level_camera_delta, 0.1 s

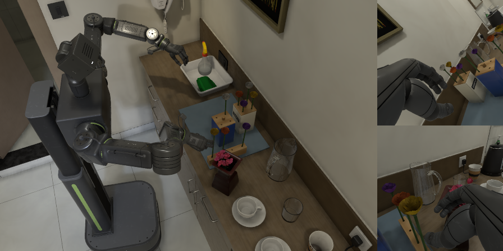R 36 1159 891, 45 73 52, 78 -3 -63, 34, tips 13 15 105, 20 61 106, 5 62 105, -8 34 55, -18 32 50. L -75 1067 1314, 44 87 -24, -76 50 41, 24, tips 12 -21 105, 20 -58 105, 5 -57 105, -8 -34 55, -18 -33 50. Base. Camera 1394, -3 76 65, 100 4 0

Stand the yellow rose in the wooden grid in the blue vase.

R500503500500500500488t500505499i500497500m500497499r500500500l500501499 L500500500t500500500i500500500m500500500r500500500l500500500 B500500500
